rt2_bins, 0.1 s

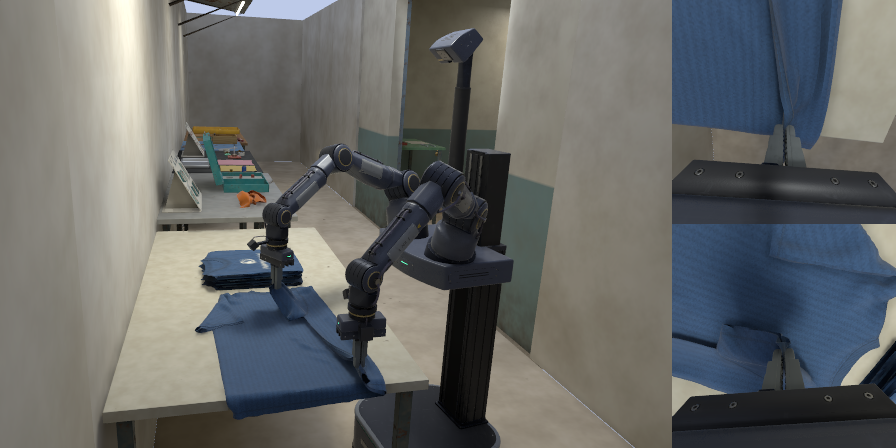R 606 20 91, 0 0 -100, 40 -92 0, 3. L 525 478 54, 0 0 -100, -99 10 0, 2. Base. Camera 1030 1533 706, -36 -90 -26, -93 37 4

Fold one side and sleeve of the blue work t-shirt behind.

0 131 128 124 128 128 127 255 131 128 125 128 129 128 255 128 128 128
